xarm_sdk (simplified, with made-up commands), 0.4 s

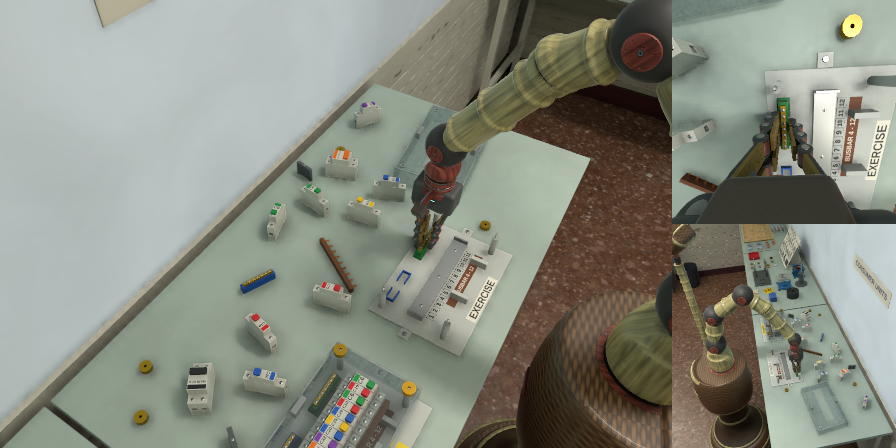R 473 -199 32, 2 -1 -100, -98 21 -2, 12. Base. Camera 390 632 975, 23 -63 -74, -94 -34 0
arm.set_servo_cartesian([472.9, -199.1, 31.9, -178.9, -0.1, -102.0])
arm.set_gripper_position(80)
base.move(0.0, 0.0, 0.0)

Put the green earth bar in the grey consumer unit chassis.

arm.set_servo_cartesian([474.7, -199.4, 32.4, -179.7, -0.2, -102.0])
arm.set_gripper_position(0)
base.move(0.1, -0.2, 0.0)
